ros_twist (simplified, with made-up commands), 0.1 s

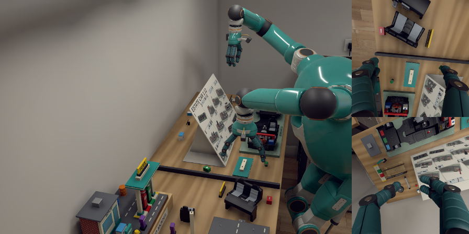R 386 -292 1130, 0 -1 -100, 51 86 -1, 40, tips 0 -29 145, 12 28 147, -12 28 147. L 394 256 945, 0 0 -100, 98 -21 0, 126, tips 0 75 145, 12 -74 147, -12 -74 147. Base. Camera 529 1381 1688, 9 -89 -46, -100 -7 -6

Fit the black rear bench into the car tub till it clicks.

right_twist: {linear: {x: 0.000, y: 0.000, z: 0.000}, angular: {x: 0.00, y: 0.00, z: 0.00}}
right_gripper: {position: 0.040}
right_thumb: {thumb_x: 0.000, thumb_y: 0.000, thumb_z: 0.000}
right_index: {index_x: 0.000, index_y: 0.000, index_z: 0.000}
right_middle: {middle_x: 0.000, middle_y: 0.000, middle_z: 0.000}
left_twist: {linear: {x: 0.000, y: 0.041, z: -0.005}, angular: {x: 0.00, y: 0.00, z: -0.17}}
left_gripper: {position: 0.126}
left_thumb: {thumb_x: 0.000, thumb_y: -0.030, thumb_z: 0.000}
left_index: {index_x: 0.000, index_y: 0.027, index_z: 0.001}
left_middle: {middle_x: 0.000, middle_y: 0.027, middle_z: 0.001}
cmd_vel: {linear: {x: 0.003, y: -0.001}, angular: {z: 0.00}}
